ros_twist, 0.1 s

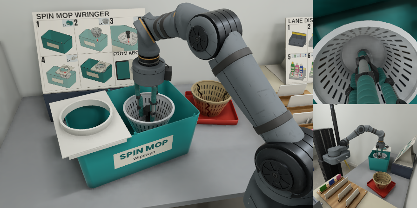R 488 370 146, 0 0 -100, -72 70 0, 38. Camera -190 466 691, 79 -14 -59, -16 -99 2

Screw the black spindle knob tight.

twist: {linear: {x: -0.001, y: 0.004, z: -0.002}, angular: {x: 0.05, y: 0.01, z: 1.01}}
gripper: {position: 0.048}
